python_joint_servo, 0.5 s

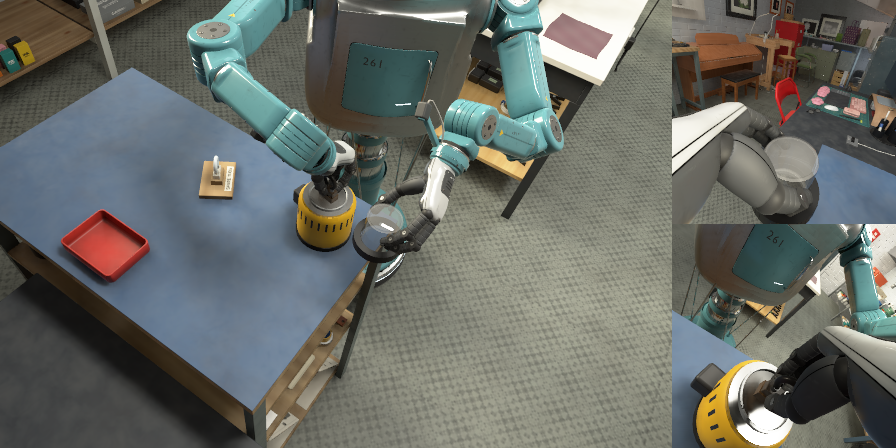R joints 99 25 -83 65 125 -100 -91, 501 -129 138, 0 1 -100, -72 70 0, 10, tips 15 34 124, 21 58 126, 4 58 125. L joints 71 13 -48 93 34 -69 89, 624 -41 196, 18 -75 -64, -97 -23 -1, 53, tips 15 -13 124, 21 -80 125, 4 -82 125. Torso joints 289. Base. Camera 1117 -178 851, -60 7 -80, -2 99 10
right.servo_j([1.733, 0.444, -1.443, 1.129, 2.185, -1.744, -1.586])
right.gripper.move(0.010)
right.move_thumb(0.015, 0.034, 0.124)
right.move_index(0.021, 0.058, 0.126)
right.move_middle(0.004, 0.058, 0.125)
left.servo_j([1.244, 0.227, -0.836, 1.617, 0.594, -1.205, 1.548])
left.gripper.move(0.053)
left.move_thumb(0.015, -0.013, 0.124)
left.move_index(0.021, -0.080, 0.125)
left.move_middle(0.004, -0.082, 0.125)
torso.move(0.289)
base.move(0.000, 0.000, 0.000)

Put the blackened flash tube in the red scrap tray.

right.servo_j([1.745, 0.443, -1.434, 1.127, 2.190, -1.758, -1.577])
right.gripper.move(0.000)
right.move_thumb(0.018, 0.058, 0.114)
right.move_index(0.020, 0.042, 0.118)
right.move_middle(0.005, 0.049, 0.121)
left.servo_j([1.245, 0.226, -0.837, 1.617, 0.594, -1.205, 1.549])
left.gripper.move(0.038)
left.move_thumb(0.016, -0.035, 0.121)
left.move_index(0.020, -0.067, 0.123)
left.move_middle(0.004, -0.073, 0.123)
